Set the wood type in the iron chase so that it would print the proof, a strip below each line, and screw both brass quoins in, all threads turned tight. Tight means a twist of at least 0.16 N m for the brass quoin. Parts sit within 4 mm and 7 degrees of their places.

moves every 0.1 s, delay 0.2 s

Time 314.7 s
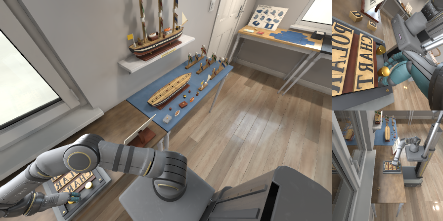C549 R403660266500600499597500524033t513517604i520562605m505562605e445587289 E452550

R500498500501425500500
R500499501500424501500
R501499500500424501500
R501499501500424501500
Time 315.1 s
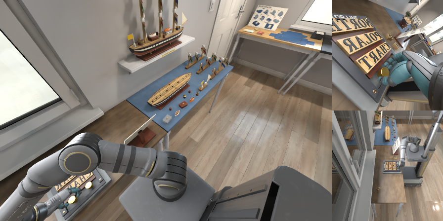C549 R403659267500600499549501587033t513517604i520562605m505562605e448580286 E452550

R501499500501425500500
R501499501501425500500
R502500501501425500500
R502500501500424500500
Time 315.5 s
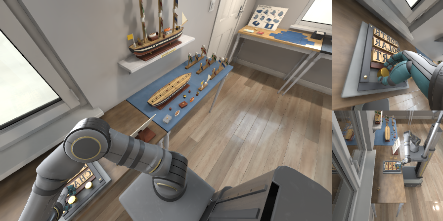C549 R402659267500600499465501594033t513517604i520562605m505562605e456567289 E452550

R502500500500424500500
R502500500500424500500
R502500501500425500500
R502500501500426500500
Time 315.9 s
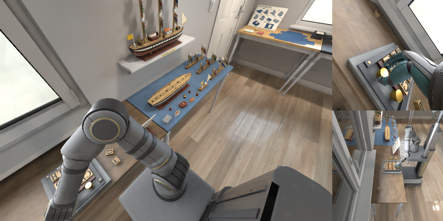C549 R402659266500600500406500534033t513517604i520562605m505562605e468558296 E452550

R501499501499429500500
R500498501499432500500e492505497
R499498502499433500500
R500499503499434500500
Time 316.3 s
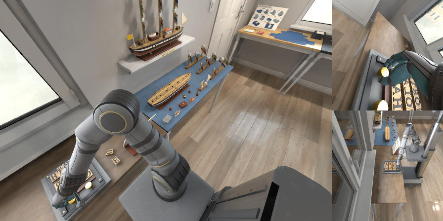C549 R403659266500600500412500452033t513517604i520562605m505562605e474555300 E452550

R501500503500432500500e469526507
R501501502500430500500
R501501502500427500500
R501500502500426499500
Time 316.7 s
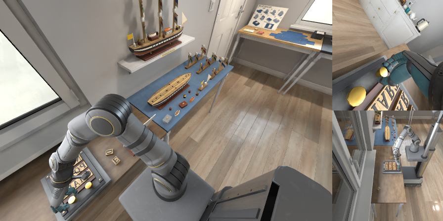C549 R403659266499600500470499405033t513517604i520562605m505562605e468560301 E452550

R502500502501425499500
R501500501501425500500
R501500501501425500500e470536469
R501500501500425500500t500503500i500497500m500497500
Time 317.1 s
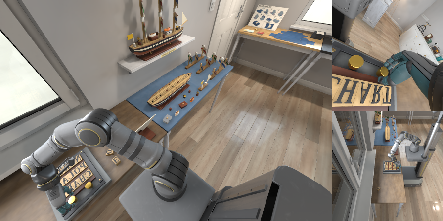C549 R403659266499600499552500415033t513517604i520562605m505562605e455572300 E452550

R501501500501425500500t500505500i500495500m500494500
R501502499501429500500t500505500i500495500
R500501499501448500500t500504500i500495500m500495500
R500500499500475500500i500499500m500498499
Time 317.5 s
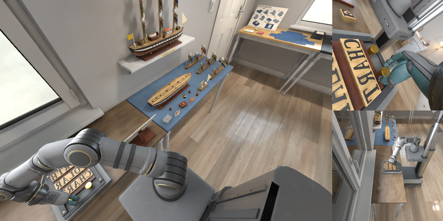C549 R403660267499600499599500483026t513520604i520559605m505559606e447583291 E452550

R500500500500513500500t501511497i499495498m500495497
R500500501500545500500t501517494i499492497m500492496
R500500501500566500500t501516495
R500499501499574499500t502517495i499491498m500490497
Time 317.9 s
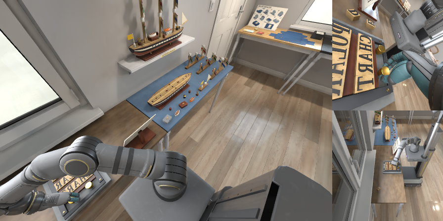C549 R403660267500600499599500512022t513522604i520557605m505557605e446585286 E452550

R501499501499576499500t503520493i499489497m499488496e521471533
R500499501499577499500t503522492i498488497m499487496
R500499500499577499500t503523492
R500499501499577499500t502522492i498489497m500489496
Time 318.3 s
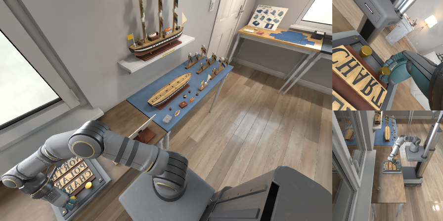C549 R403661266500600500573500432020t513523604i520556605m505556605e449580295 E452550

R500499501500576500500t502520493i498490497m500491496
R500499501500574500500t501517495i499492498m500493497
R500499501500571500500t501515495i499493498
R500499501499569500500t501514496i499494498m500495498e531473491
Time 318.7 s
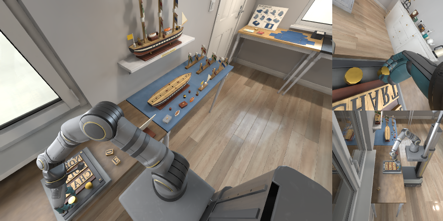C549 R403660266500600500495500400020t513522604i520556605m505555605e460567302 E452550

R499499501499567500500t501513497i499495499
R500500501500566499500t501513497i499496499m500496499
R501500501501568499500e510500516
R501500501501570499500t501513497m500497499
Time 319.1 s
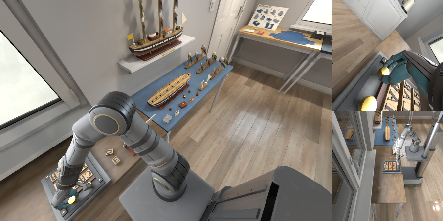C549 R403660266500600499432499427021t513521604i520555605m505555605e471557301 E452550

R500499501500573500500
R499499501500574501500t502513496m500495498e475512487
R499499501500575500500
R499500500500576500500t502514496i499494498
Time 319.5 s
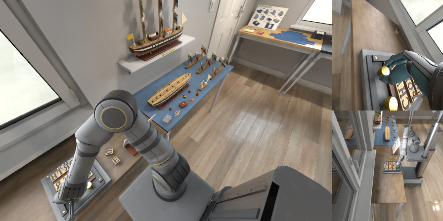C549 R403660266501600499400501508021t512522604i520556605m506556605e472557303 E452550

R499500500501576500500t502516495m499495498
R500500500501576499500t502517495i499494498m499494498
R499499500501576499500t502518494
R499500500500576499500t503519494i499493498
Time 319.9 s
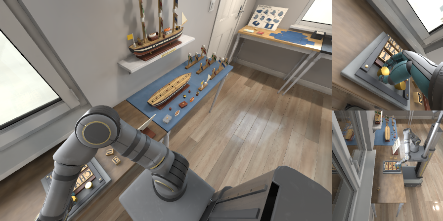C549 R403660267500600499442501581021t513522604i520555605m505555605e462563296 E452550

R499500501500575500500m500494498
R499500501500575500500
R499500501500575500500
R499500501500576499500t504517495
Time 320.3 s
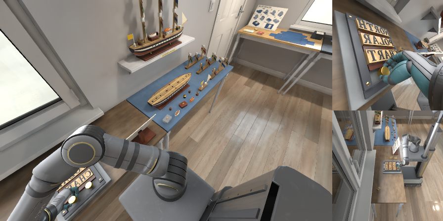C549 R403660267500600499524501597020t512522604i521555605m505555605e451575289 E452550

R499500501500576499500
R499500502500572499500t506512497i498495499m500496499
R498499503500553500500t504503500i499498500m500499500
Rt503498501i500501500m500503501
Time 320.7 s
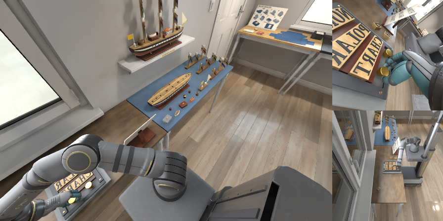C549 R404661266500600499589500546018t507523603i521555605m505553604e446585288 E452550

R497499504t504497501
Rt503498500i501502500m500504500
Rt502498500i501503500m500503500
Rt502496500i500504500m500505500
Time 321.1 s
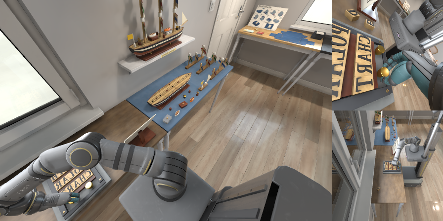C549 R403660266500600500599500512023t507520604i521556605m505556605e445588291 E452550

Rt501497500i500502500
Rt502497500i499502500
Rt502499500i499502500
Rt502500500m500501500
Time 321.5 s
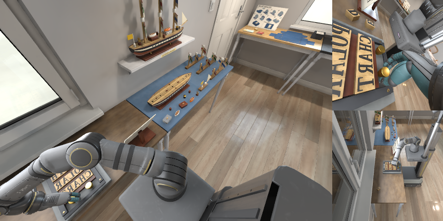C549 R403660267500600499599500512031t510517604i521560605m505561605e445588291 E452550

Rt502500500
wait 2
R500499501500477500500
R500500501501453500500
R500500500501433500500
R500500500501431500500t500502500i500498500m500497500
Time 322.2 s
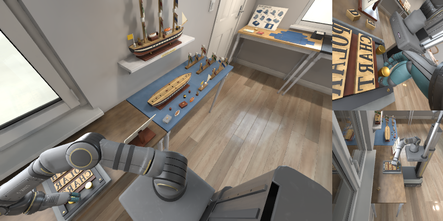C549 R403660267500600499599500516033t512517604i520562605m505562605e445588291 E452550

R500499500500449500500t500508500i500493500m500492500
R500499500500472500500t501503500i500498500m500499499
Rt501514497i499494499m500494498
Rt503524492i498490497m500489495
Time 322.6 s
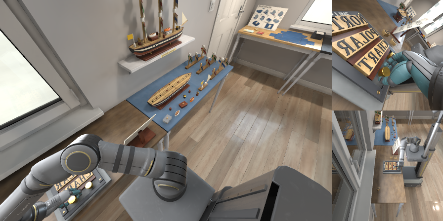C549 R403661267500600500564500577028t512519604i520559605m505559605e446583287 E452550

Rt504532486i498485495m500484494
hold
Rt503531486i498484495m499483493
Rt502525490i499488497m499486495
Rt501521492i499490497m499487495
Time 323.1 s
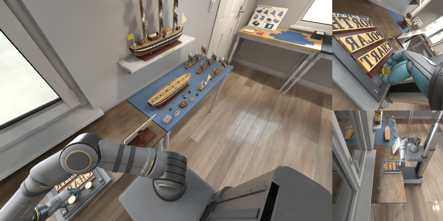C549 R402661266500600500556500583019t514524604i520556604m506557605e447582287 E452550

Rt501522492m500488496
hold
R501500501500501500500
R501500501500509500500
R501500501500519500500
R501500501500526500500
R501500501500529500500t503524491m499487495
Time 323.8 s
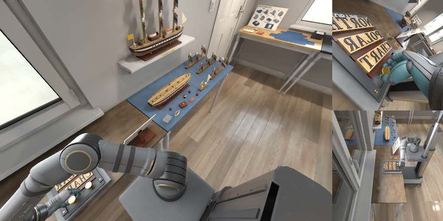C549 R402661267500600500560500580020t513524604i520555605m506557605e447582287 E452550

R501500501500530500500t505528489i498489497m499485494
R502500501500530500500t507530486i498488496m498483492
R502499501500530500500t509531486i497488496m498482492
R502499500500530500500
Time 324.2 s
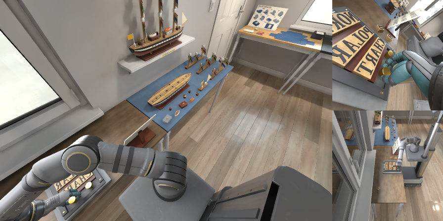C549 R402661267500600500582500557019t508524604i521554604m506558605e446586287 E452550

R502499500499531499500t511530486
R502499499499530500500t512529487i498490496m500483493
R502499499499522500500
Rt514528488i498491497m501484493
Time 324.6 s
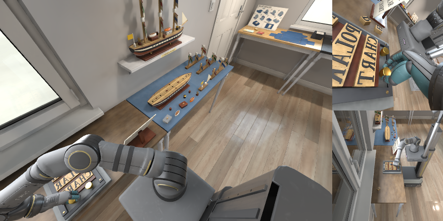C549 R403661267500600500597500526018t506524603i520553604m504557605e445588289 E452550

Rt514527489i497491497
Rt515527489
Rt515526489
Rm498485494
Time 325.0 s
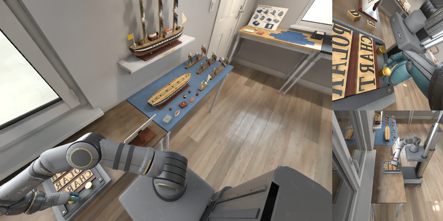C549 R403661267500600500599500512018t507524603i522553604m506557605e445589291 E452550

Rt508514496i498495498m499492497
R501499500500500500500t499500500i500499500m501500500
Rt500499500i500501500m501501500
Rt500499500i500501500m501502500
Rt501499500i500502500m500502500
R501498501t501498500i500502500m500503500
R500493501t502493500i500506500m500506500
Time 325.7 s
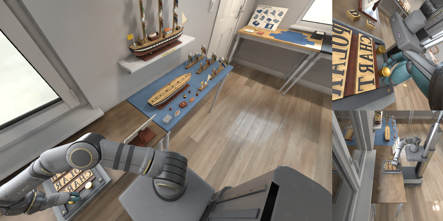C549 R403661267500600500599500512023t506522604i522556605m506559605e445589291 E452550

R500485501t504491500i499509500m500507500
R504476503500496500500t504495501i499506501m499504500
R511467508500488500500t504493501i499508501m499507500
R521455514500476500500t503494500i499507500
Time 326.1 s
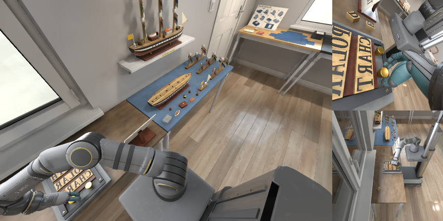C549 R403658267500600500599500512037t509515604i522563605m506566605e445588291 E452550

R532440520500463500500t502495500m500503500
R536435522500458500500m500501500
R534440520500462499500
R525457515501472499500
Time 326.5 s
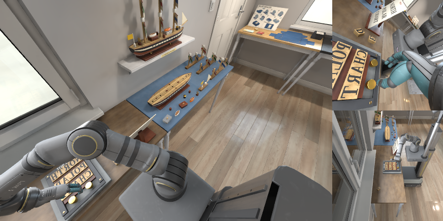C549 R410643271499600500592501540049t512509604i520570605m505571605e451576294 E452550

R514476509
hold
hold
hold
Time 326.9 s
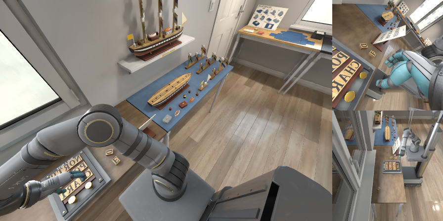C549 R417629276500600500576500566050t512508604i520571605m505571605e463562296 E452550

hold
hold
hold
hold
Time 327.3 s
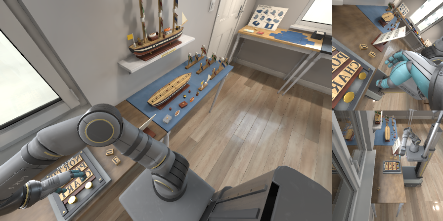C549 R417629276500600500575500566050t512508604i520571605m505571605e464562296 E452550

hold
hold
hold
hold
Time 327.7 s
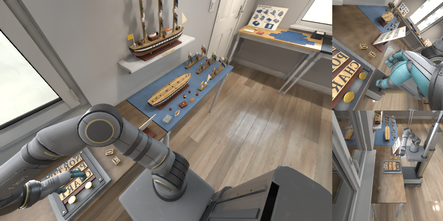C549 R417629276500600500575500566050t512508604i520571605m505571605e463562296 E452550

done
